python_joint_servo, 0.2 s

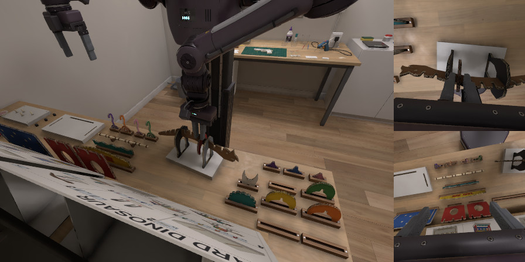R joints -17 133 24 119 -68 35 143, 413 -304 424, 0 0 -100, 0 100 0, 110. L joints 93 29 -120 115 -63 -9 -11, 366 103 167, 0 0 -100, -7 -100 0, 15. Torso joints 856. Base. Camera 798 323 586, -68 -36 -64, -43 90 -5
right.servo_j([-0.304, 2.323, 0.424, 2.083, -1.183, 0.612, 2.488])
right.gripper.move(0.110)
left.servo_j([1.631, 0.508, -2.092, 2.003, -1.101, -0.154, -0.195])
left.gripper.move(0.015)
torso.move(0.856)
base.move(0.000, 0.000, 0.000)

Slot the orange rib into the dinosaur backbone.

right.servo_j([-0.303, 2.324, 0.425, 2.083, -1.184, 0.613, 2.488])
left.servo_j([1.732, 0.557, -2.057, 2.086, -1.158, -0.074, -0.147])
